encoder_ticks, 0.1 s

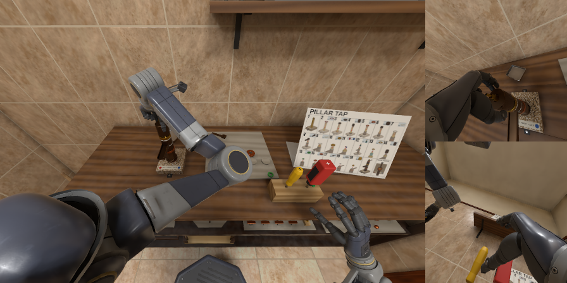R joints 84 -6 -34 87 127 -103 -97, 377 -237 175, 70 71 7, -12 2 99, 96, tips 15 -12 123, 21 106 124, 4 106 125, -13 107 122, -28 104 102. L joints -29 81 60 101 -73 -85 -17, 495 374 257, 0 0 -100, -67 -75 0, 56, tips 15 -11 125, 24 -82 125, 7 -82 125, -10 -41 66, -22 -39 60. Torso joints 547. Base. Head 18 44. Camera 111 25 613, 68 22 -70, 31 -95 0
3007,1982,1665,3037,3495,877,946,96,15,-12,123,21,106,124,4,106,125,-13,107,122,-28,104,102,1720,2967,2734,3198,1212,1078,1849,56,15,-11,125,24,-82,125,7,-82,125,-10,-41,66,-22,-39,60,547,0,0,2048,2253,2548

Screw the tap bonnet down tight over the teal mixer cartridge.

3007,1982,1665,3037,3495,877,946,96,15,-12,123,21,106,124,4,106,125,-13,107,122,-28,104,102,1721,2968,2734,3197,1213,1077,1847,47,15,-15,125,24,-78,125,7,-77,125,-10,-41,66,-21,-39,59,547,0,0,2048,2253,2548
